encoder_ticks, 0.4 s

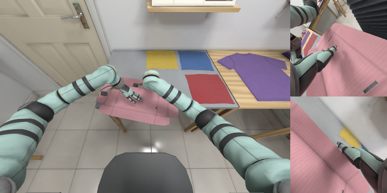R joints 56 16 -41 91 46 -116 103, 571 -33 781, 0 0 -100, 98 -21 0, 0, tips 54 80 67, 20 68 88, 4 71 94. L joints 59 45 -49 97 104 -86 -24, 497 106 777, 14 15 -98, 17 97 17, 21, tips 47 -87 62, 23 -121 81, 3 -119 95. Torso joints 178. Base. Head 0 45. Camera 181 1 1280, 54 0 -84, 0 -100 0
2686,2227,1577,3079,2571,729,3222,0,54,80,67,20,68,88,4,71,94,2718,2557,1496,3157,3236,1066,1774,21,47,-87,62,23,-121,81,3,-119,95,178,0,0,2048,2049,2561

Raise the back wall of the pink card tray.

2686,2227,1577,3079,2570,729,3222,0,54,80,67,20,68,88,4,71,94,2706,2552,1494,3152,3219,1077,1768,25,47,-87,63,23,-120,82,3,-128,86,178,0,0,2048,2049,2561
